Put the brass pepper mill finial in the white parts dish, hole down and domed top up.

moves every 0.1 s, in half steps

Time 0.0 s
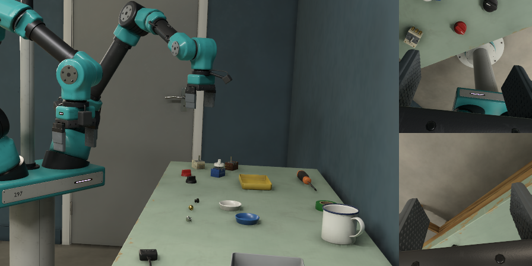C508 R419566604501600500562499578094 L504545713501600500438500422094

R500500500500500500493
R511502502
R525504505500502500489
R551510509500506500500
R576516514500512500493
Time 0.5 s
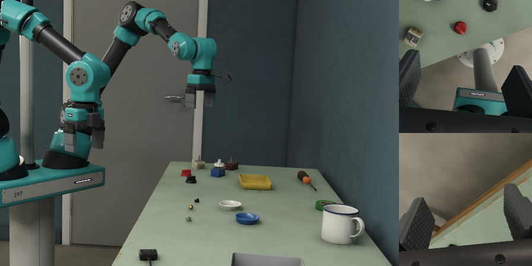C508 R427567606501600500565499576076 L504545713501600500438500422094

R597522520500516500500
R604524521500518500493
R606526521500522500500
R606528521500524500493
R604530521500524500500
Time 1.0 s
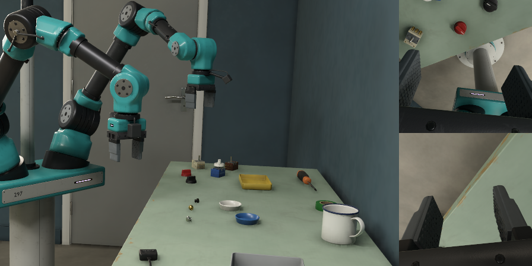C508 R456574612500600501579500562059 L504545713501600500438500422094

R605532519500526498493
R603534519498530498500
R601538519498530500494
R602544521500530500500
R599550518500532500500
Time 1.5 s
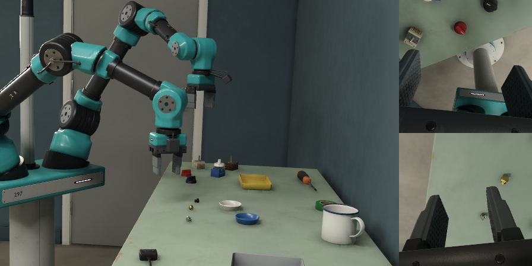C508 R484584617500600500593500537046 L504545713501600500438500422094

R589552518500530500500
R574552516500524498500
R552542508498518498500
R533532504498512500500
R517516503
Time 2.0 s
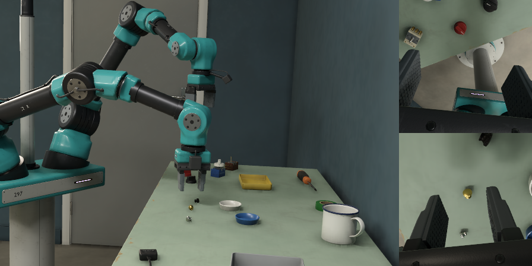C508 R499595620499600500598501520046 L504545713501600500438500422094

R504508501
R500500500500500498500
hold
R500498500500500500493
R499506496500502500500
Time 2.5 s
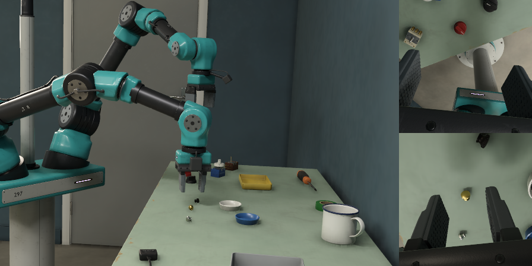C508 R499595620500600500598500520040 L504545713501600500438500422094

R499514492500504500487
R499528492500504500500
R499540494500504500500
R497542496500504500500
R498534498
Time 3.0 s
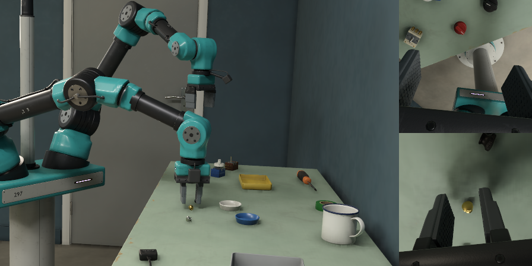C508 R499603619500600500599500516032 L504545713501600500438500422094

R500524500
R500516500
R500508500
hold
hold
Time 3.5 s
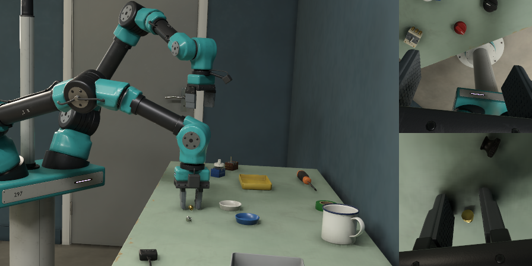C508 R499607618500600500599500516032 L504545713501600500438500422094

R500500500500500500468
hold
hold
hold
hold
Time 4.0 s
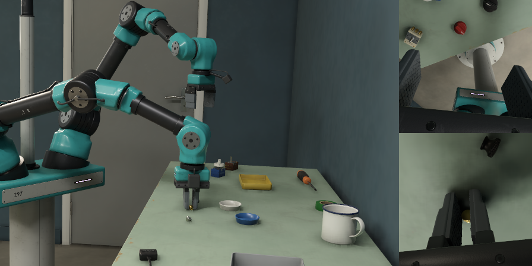C508 R499607618500600500599500516013 L504545713501600500438500422094

R502492500502500498500
R502480502
R513462502506516487500
R528448507513540473500
R538446509524556463500
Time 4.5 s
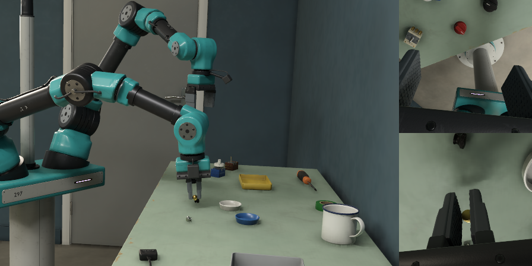C508 R503598620515599506599486496013 L504545713501600500438500422094

R545460510529562460500
R548470507536564463500
R551476509542564464500
R548486507546558465500
R548490507551556466500
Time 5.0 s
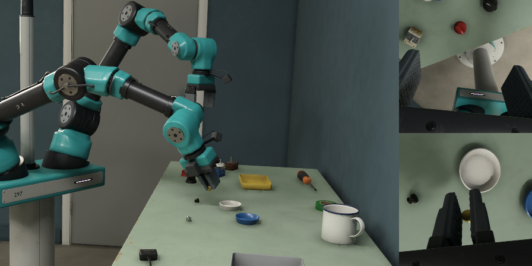C508 R516591622554582520570470435013 L504545713501600500438500422094

R548496505555552467500
R548504505561546466500
R544514504559538468500
R538522505553528470500
R527524503538516473500
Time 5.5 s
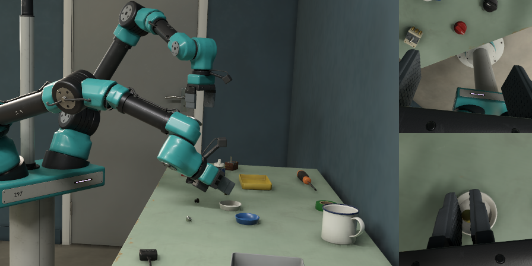C508 R528594623582549530536497407013 L504545713501600500438500422094

R515522501521506480500
R506516501508502488500
hold
hold
hold
hold
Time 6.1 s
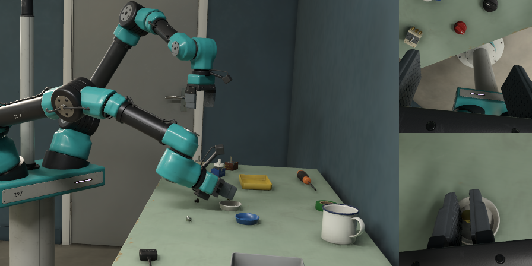C508 R529596623586541531534500406013 L504545713501600500438500422094

R504504501
R510508500
R514514499
R514518499500500498500
R510520500
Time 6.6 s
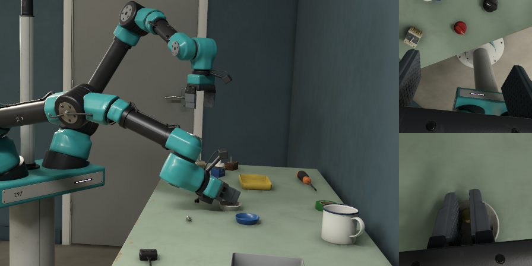C508 R532600624586541532535500406013 L504545713501600500438500422094

R506516499
R502512500
R500510500
hold
hold
R500502500500500502510
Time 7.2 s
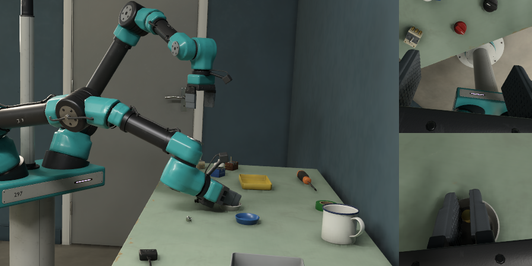C508 R533602623586540532535500406013 L504545713501600500438500422094

R500502500500500502507
hold
R500500500
R500496500
R500490500
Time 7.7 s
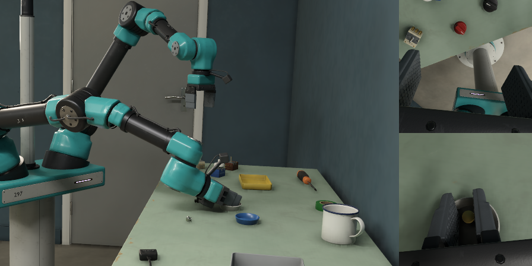C508 R532602623586541532535500406020 L504545713501600500438500422094

R500478500
R498466498
R491452496
R482438493
R474428491500500500518
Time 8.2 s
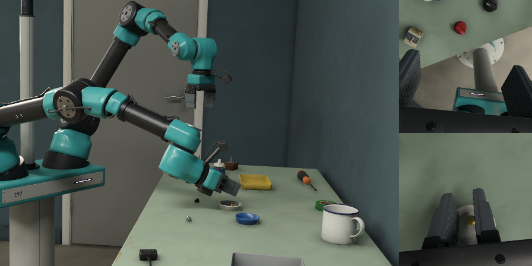C508 R530591623586541532534500406020 L504545713501600500438500422094

R467428488
R465438486500500500526
R467448488
R474464491500498500517
R483480495
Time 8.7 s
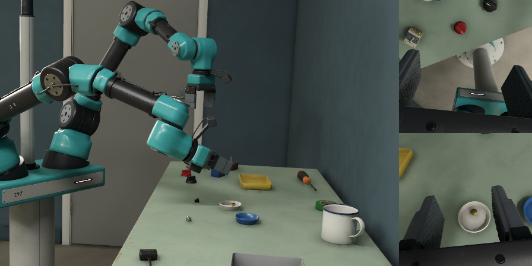C508 R522576620586541532535500406060 L504545713501600500438500422094

R491492498500500500500
R498498498
hold
hold
hold
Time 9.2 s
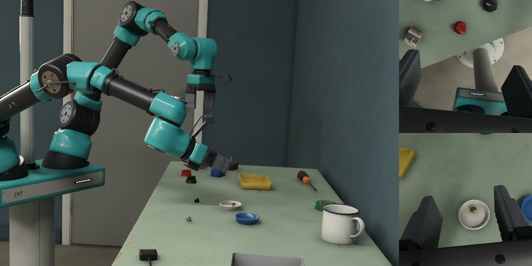C508 R521574619586541532535500406061 L504545713501600500438500422094

hold
hold
hold
hold
hold
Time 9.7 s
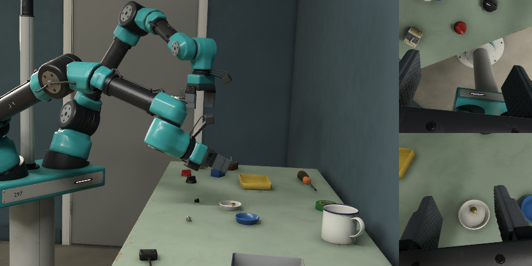C508 R521574619586541532535500406061 L504545713501600500438500422094

done
